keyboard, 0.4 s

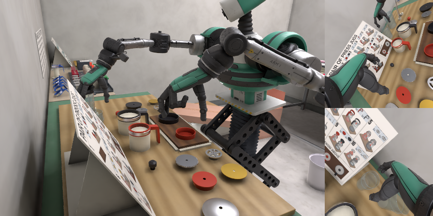R -250 299 829, 1 100 1, -77 1 -64, 81, tips 15 -1 124, 23 96 125, 6 95 125, -10 40 66, -22 39 60. L 61 241 583, 0 100 0, 96 0 -29, 89, tips 15 5 124, 24 -99 125, 6 -99 125, -10 -40 66, -22 -39 60. Base. Camera 466, 0 36 93, 100 -1 0

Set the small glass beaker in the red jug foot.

R> a3 f3 s13 e1 L> s1 x1
